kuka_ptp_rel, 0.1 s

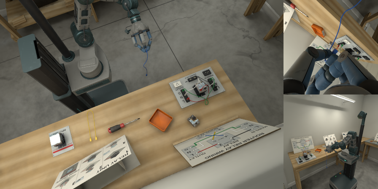R joints -77 74 16 112 69 30 -40, 413 -100 1057, -1 -81 -59, 100 -7 7, 0, tips 0 -9 157, -23 0 98, 0 10 155, 12 0 135. Torso joints 575. Base. Camera 201 -740 1996, 8 38 -92, 92 -38 -7

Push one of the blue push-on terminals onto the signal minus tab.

PTP_REL {A1 1.32, A2 -0.22, A3 1.77, A4 -0.43, A5 -1.15, A6 -0.60, A7 0.89}
GRIP(0.4)
